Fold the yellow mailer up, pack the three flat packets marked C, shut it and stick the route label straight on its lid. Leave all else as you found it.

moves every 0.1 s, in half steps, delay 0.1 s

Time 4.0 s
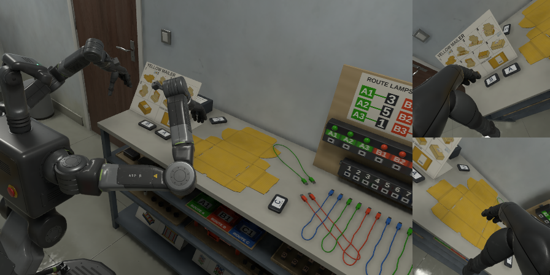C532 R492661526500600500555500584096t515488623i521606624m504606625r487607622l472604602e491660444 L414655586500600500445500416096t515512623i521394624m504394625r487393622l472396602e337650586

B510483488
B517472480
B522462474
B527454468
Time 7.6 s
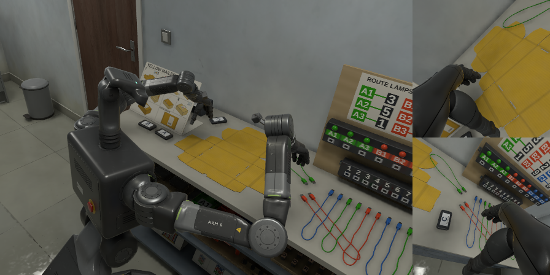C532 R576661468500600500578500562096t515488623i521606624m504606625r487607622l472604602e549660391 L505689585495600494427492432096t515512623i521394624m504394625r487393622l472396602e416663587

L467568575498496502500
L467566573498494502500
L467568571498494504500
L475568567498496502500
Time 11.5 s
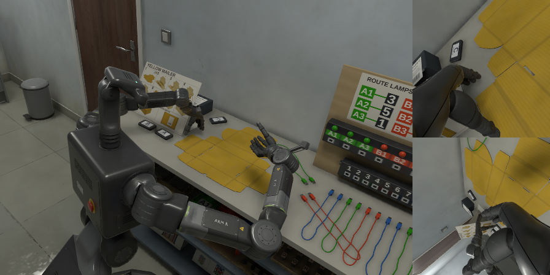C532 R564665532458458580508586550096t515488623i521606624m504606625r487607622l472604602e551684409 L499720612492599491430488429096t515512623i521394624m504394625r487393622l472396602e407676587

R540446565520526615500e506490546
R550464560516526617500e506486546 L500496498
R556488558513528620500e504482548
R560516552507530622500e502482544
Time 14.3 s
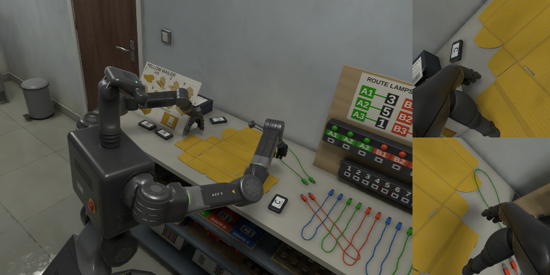C532 R583708540493599490556512582096t515488623i521606624m504606625r487607622l472604602e544680456 L499720612492599491430488429096t515512623i521394624m504394625r487393622l472396602e407676587

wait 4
R500496494
hold
R500496494
hold
hold
R500504498 L500500498
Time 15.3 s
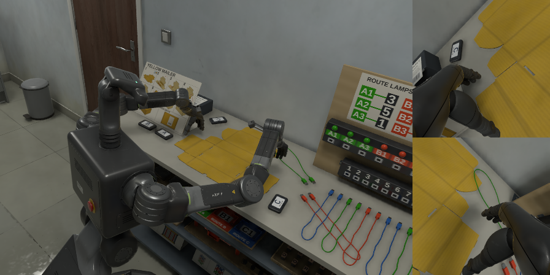C532 R584708540493599490556512582096t515488623i521606624m504606625r487607622l472604602e544680456 L499720612492599491430488429096t515512623i521394624m504394625r487393622l472396602e407676587

R502534500 L500510498
R502568504 L500522496
R504586504498500500500 L500530496
R504582504 L500532496
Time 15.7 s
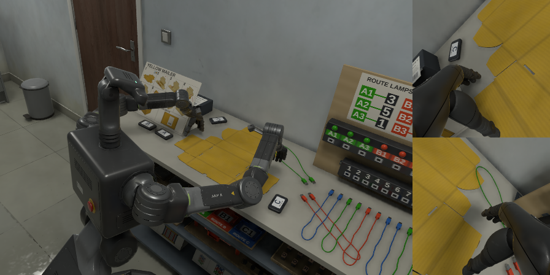C532 R584717541493599490556512582096t515488623i521606624m504606625r487607622l472604602e542685456 L499724612492599491430488429096t515512623i521394624m504394625r487393622l472396602e407678587

R500568500 L500532496500498500500
R496552494 L496530492
R491530486 L491522484
R483512477 L483510475
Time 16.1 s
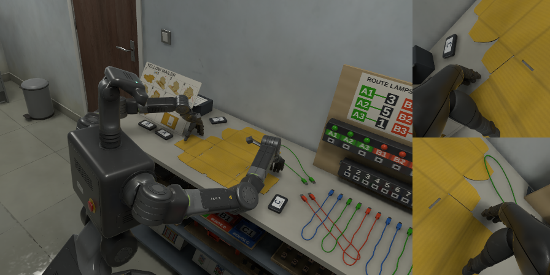C532 R584730541493599489556513582096t515488623i521606624m504606625r487607622l472604602e541690456 L498730612492599491431488429096t515512623i521394624m504394625r487393622l472396602e407680587

R468502457 L468502455
R458500436 L456502438e456492502
R451500424 L449502426
R451500422 L449500424m500503501
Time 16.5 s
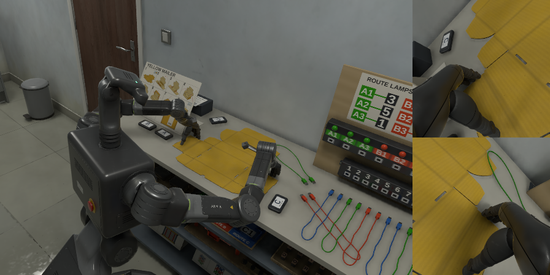C532 R577731532494599490556512582096t515488623i521606624m504608625r487607622l472604602e543699441 L492731602492599492431489429096t515512623i521394624m504391625r487393622l472396602e398680587

R451500424m500498501 L449500426m500503501
R451502426m500497501 L449500426m500504501
R453502428 L451502428
R455502430m500496501 L453502430
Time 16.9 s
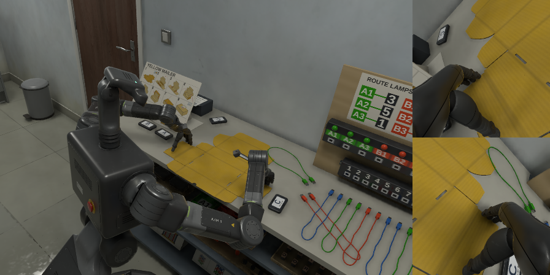C532 R569731519494599491556511582096t515488623i521606624m504608625r487607622l472604602e544703429 L483731589493599492431489428096t515512623i521394624m504392625r487393622l472396602e391679586

R460502435 L458500436
R464502445m500496501 L464500445
R470502455 L470502455
R475502461 L473502461
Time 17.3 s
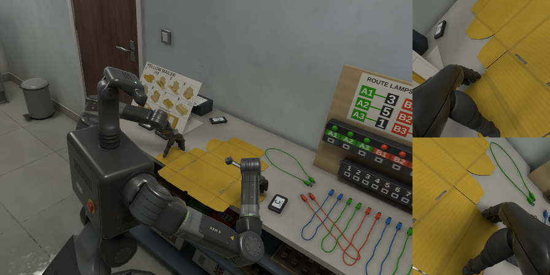C532 R560731506494599491556511582096t515488623i521606624m504607625r487607622l472604602e543706417 L475731577493599492431489429096t515512623i521394624m504393625r487393622l472396602e385679585

R479502465m500496500 L475500465m501503501
R481498469 L479496469
R487480482498498502500 L489476484498502502500
R490458496 L500456504500506500500m500502500e498478502
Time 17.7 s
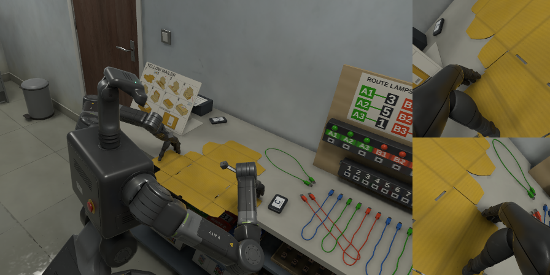C532 R556731499494599490556511582096t515488623i521606624m504605625r487607622l472604602e542706410 L470731570492599492431489429096t515512623i521394624m504394626r487393622l472396602e382679584

R470454507502492500500m500501500e510482512 L509458526502514496500m500500499e486474501
R442468510504484500500m500503500 L512474540504524492500m499498499
R418482509504476500500 L512486548504530490500
R404488510506474498500 L514490552506534488500
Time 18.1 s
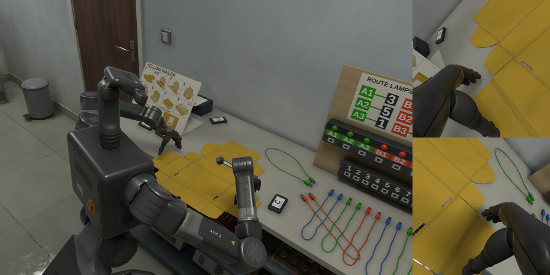C532 R550724500494599491551511585096t515488623i521606624m504605625r487607622l472604602e543704411 L471724574494600493424491435096t515512623i521394624m504395625r487393622l472396602e379675584

R400490510506472498500 L514494554506536488500m500499500
R400490510506472498500 L512494556505536486500
R400492510506472498500 L512494556505536486500
R400492510508474498500 L514494556507536486500
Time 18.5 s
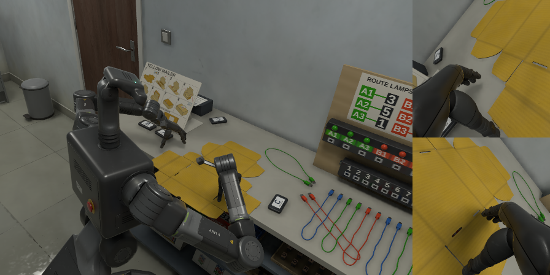C532 R528722502498600495532506595096t515488623i521606624m504606625r487607622l472604602e542708415 L475723587502600498409501459096t515512623i521394624m504394625r487393622l472396602e372672582

R400492510508474500500 L514494554508536488500
R408492509506474500500 L514494554506536488500
R442494504504484500500 L514494556506536488500
R478496501 L514494556507536486500
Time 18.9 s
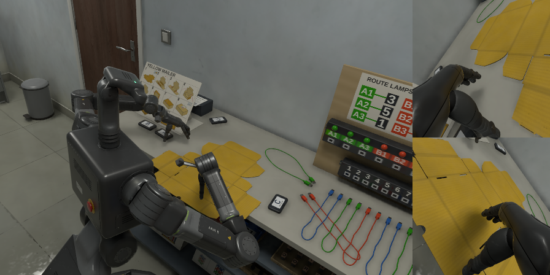C532 R510721505500600499516501599096t515488623i521606624m504606625r487607622l472604602e540710421 L477722597509600500402509480096t515512623i521394624m504394625r487393622l472396602e372672582

L514494554507536486500
L514494556508536488500
L514494556508536488500
R500498498 L514494556508536488500
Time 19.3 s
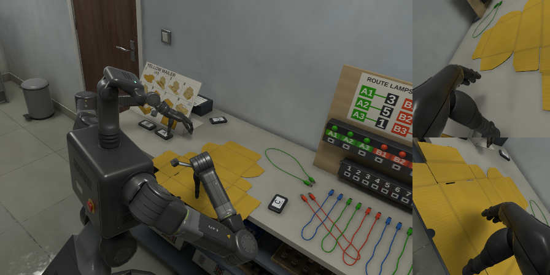C532 R507720505500600500514500599096t515488623i521606624m504606625r487607622l472604602e539711422 L481721610520598501402520509096t515512623i521394624m504394625r487393622l472396602e379676584

R500498498500498500500 L514494556506536488500
L514494550506534488500e562516512
R500498496500500500500 L509494530506522492500
R500498496 L504496510504510496500
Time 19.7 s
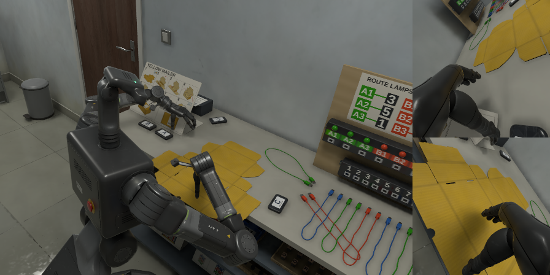C532 R507720505500600500513500599096t515488623i521606624m504606625r487607622l472604602e540711422 L484721621528596498410527533096t515512623i521394624m504394625r487393622l472396602e390680586

hold
hold
hold
hold
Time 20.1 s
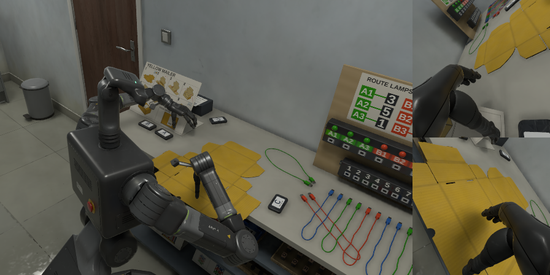C532 R507720505500600500513500599096t515488623i521606624m504606625r487607622l472604602e540711422 L484721622529596498411528535096t515512623i521394624m504394625r487393622l472396602e390680586

hold
R500500498
hold
R500500498
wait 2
B497498500
B487493501
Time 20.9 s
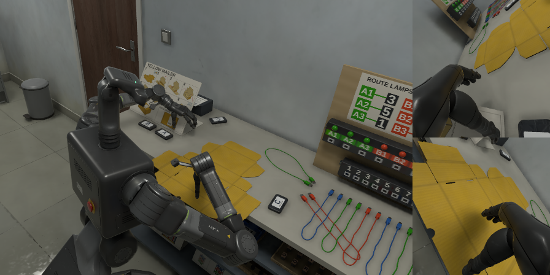C532 R507721505500600500513500599096t515488623i521606624m504606625r487607622l472604602e540711422 L484721622529596498410528535096t515512623i521394624m504394625r487393622l472396602e390680586

B478488503
B477487503
B486492501
hold
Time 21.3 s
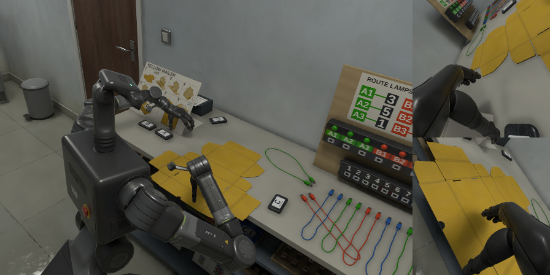C532 R504720497500600500513500599096t515488623i521606624m504606625r487607622l472604602e537711415 L480720614529596499410528534096t515512623i521394624m504394625r487393622l472396602e385680578

hold
hold
hold
hold
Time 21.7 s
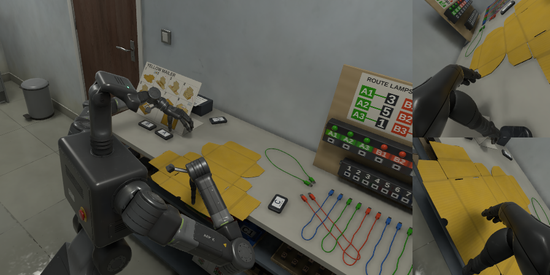C532 R504721498500600499513501599096t515488623i521606624m504606625r487607622l472604602e536711414 L480721614529596498410528534096t515512623i521394624m504394625r487393622l472396602e386680577

hold
hold
L500500500
hold
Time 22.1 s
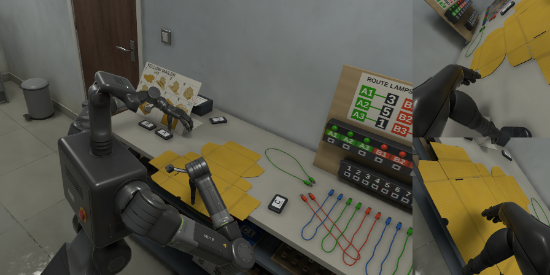C532 R503720497500600500513500599096t515488623i521606624m504606625r487607622l472604602e536711414 L480720613529596499410528534096t515512623i521394624m504394625r487393622l472396602e386680577

hold
Lt502499501i500499500
Lt527482503i501494497m500494499r500498500
Lt554452493i503477488m500482496r499489496l498497498
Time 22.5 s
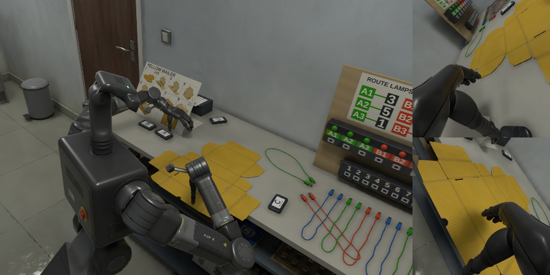C532 R503720497500600500513500599096t515488623i521606624m504606625r487607622l472604602e536711414 L480721613529596499410528534096t517511623i521394624m504394625r487393622l472396602e386680577

Lt555425473i505467478m500467488r497476488l495493495
Lt523414456i504472479m501467484r496474484l491486489
Lt489431460m501475483r496476481l491485486
Lt478461477i501493493m500487489l493489489
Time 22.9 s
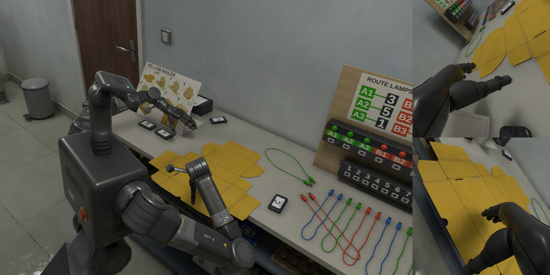C532 R504721497500600500513500599096t515488623i521606624m504606625r487607622l472604602e536711414 L480721613529596499410528534048t579423590i526364605m504356611r484366608l465386595e386680577

Lt482484492i501495495m500493494r499492493
Li501495494
Rt502501501i500501500 Lt496498499l500500499
Rt527518502i501510496m500506499r500502499 Li500500499m500500499
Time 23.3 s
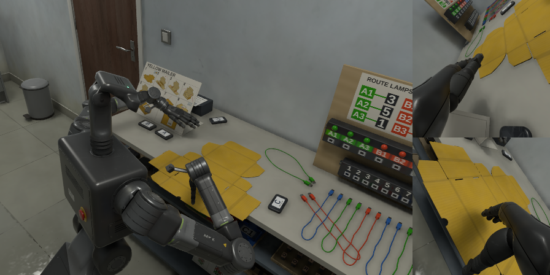C532 R503721497500600500513500599096t515488623i521606624m504606625r487607622l472604602e536711414 L480721613529596499410528534029t557397575i526359600m504346602r482355597l461380589e386680577

Rt554548493i503520490m500520496r499511496l498503498 Lm500499499r500500499
Rt555575473i505532478m500533488r497525488l495507495 Li500497496m500500499r500501500l499495494
Rt522587456i504528477m500533484r496528484l491514489 Lm500501500l499495494
Rt490568460m500520486l491515486
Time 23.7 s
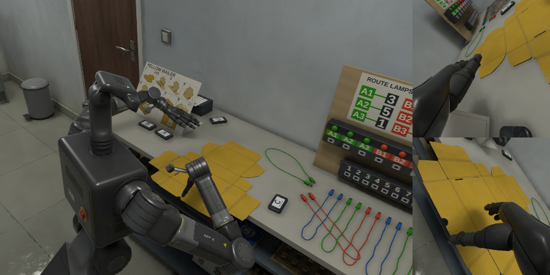C532 R503721497500600500513500599070t577549607i525633608m504635617r485626613l469608600e536711414 L480721613529596499410528534028t556396574i526361602m504346602r482356598l461380589e386680577

Rt478538477i501505494m501510491r498510491 Lr500499500
Rt488513491i501501498m501507492r499507493
Rt492506497m500505495r499506494l498503496 Li501497496
R494508494t495503499i500501499m500503497l498504495 L504512496
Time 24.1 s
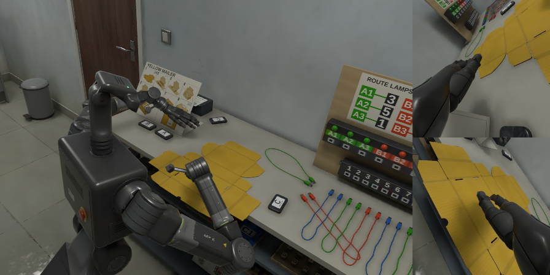C532 R503720497500600500513500599031t561601575i527642598m505650605r483641601l462619591e536711414 L480721613529596499410528534028t556396574i526360601m504347602r482354597l461380589e386680577

R477534487 L512552494
R463558481t498501500r500501499 L520588491
R459566482r500501498 L524604491i500497496
R465558485 L520586493
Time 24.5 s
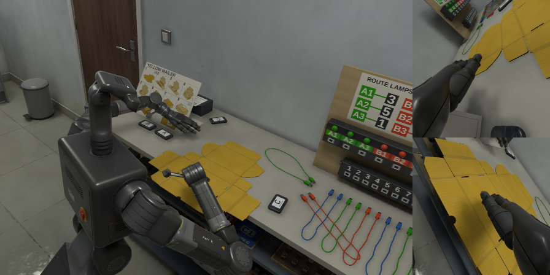C532 R499729495500600499513501599030t556604574i527643597m504653602r482646597l460620589e532716410 L483733612529596498410528534028t556396574i527360601m504347601r482355598l461380589e390687576

R473550487r500501498 L510550494
R486542491t501500500r500501498 L502514496502498500500
R494534494
R498526496t499500500 L506498492
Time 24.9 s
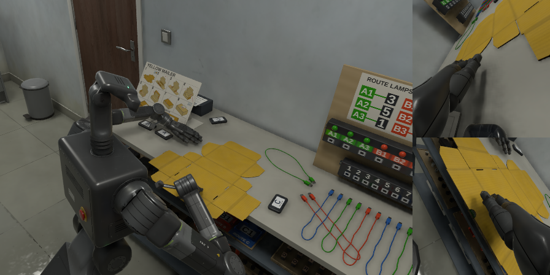C532 R494738493500600500513500599030t556604574i527643597m504653602r483643600l460620588e529720406 L485743612529596499410528534028t556396574i526360601m504347601r482355598l461380589e392690575

R500516498t497501500r500502497 L523500479e510496504
Rt496501500m500499502 L541502466
Rt499500500r500503496 L547502460
Rm500498502 L548504458
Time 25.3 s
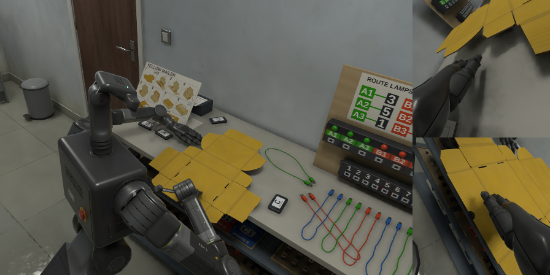C532 R494741493500600500513500599029t554605574i527643597m504654601r483643600l460620588e527721404 L490743607529596499410528534028t556396574i526360601m504347601r482355598l461380589e394690575

Rm501500500 L546504458
R502490504504500500500r499503495l500502497 L539502467
R505470516518500497500m500499501r499502496 L523500479
R511462536530500497500m500498502r500500499 Lm500501502
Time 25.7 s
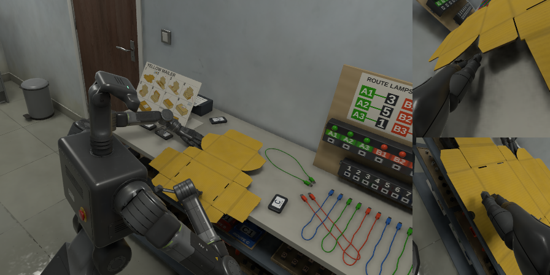C532 R494740494500600503513497599030t555604574i527643597m505654601r482643600l461620588e527721404 L499744600529596499410527534028t556396574i526360601m504347602r482355598l461380589e398691575

R520480559536502495500m500499500 Lm500499500
R527504577534504495500r500500499 Lm500501501
R527522579530504495500m500501499r500504495 Lm500499500
R525532569526504497500
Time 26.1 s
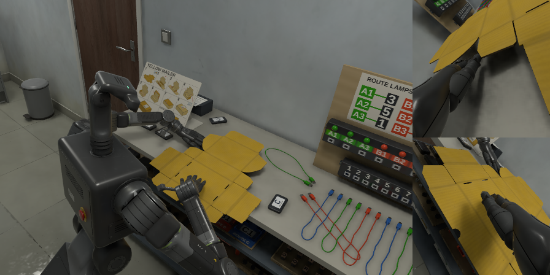C532 R499738508504597525514474596029t555604574i527643597m505653602r483640603l461620588e524725405 L499744600529596499410527534028t556396574i526360601m504348603r482355598l461380589e398691575

R520542551520502497500 Lm500499499
R513550536514502497500
R507554520510500498500
R502548510 Lm500499499
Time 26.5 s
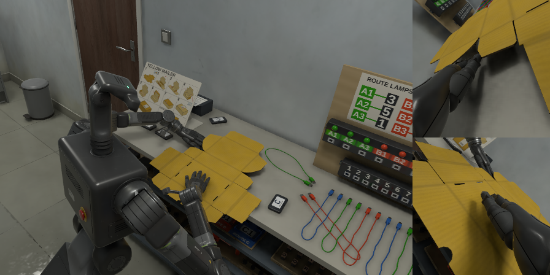C532 R502746518506593537515463592030t555604574i527643597m505654602r483643600l461620588e519729404 L499745600529596499410527534028t556396574i526360601m504347602r482355598l461380588e398691575

R500534504502500500500r499501498 Lm500499499
R500520500r499500498l499502497 Lm500499498
R500514498m500498502 Lm500500499
Rm500498503r500496503l499501497 Lm500499498
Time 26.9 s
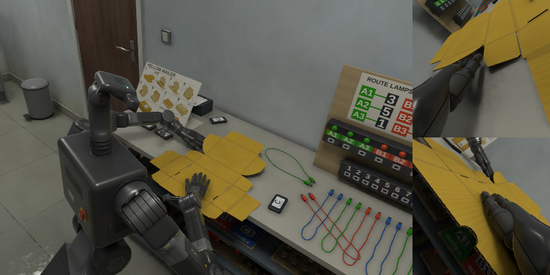C532 R503750520508591542514458590031t555604574i526645595m504655600r482646597l460622587e516730403 L499745600529596499410527534028t556396574i526360601m504347603r482355598l461380588e398691575

Ri501498502m500497503r500499499
Rr500500498l500501497 L506496496494504500500
Ri501498503m500497503r500500498l500501496 L514494489480512501500m501499499
L519488483470518501500
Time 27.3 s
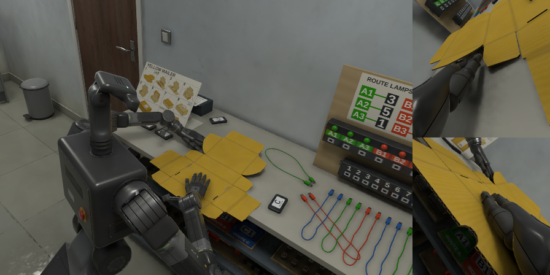C532 R503750520508590542514457589031t555604574i527644595m504654600r482645597l460622587e516730403 L499745600529596498410528534028t556396574i526360601m504347602r482355598l461379588e399692575

Ri501497504r500498499l500499498 L515480477468520503500
Ri501498502r500499498 L505470474472520507500m500499499
Rt501500501i501497503m501495506r500499500l500500501 L489460470474520511500
Rr500499501 L479456467478522511500i501496495
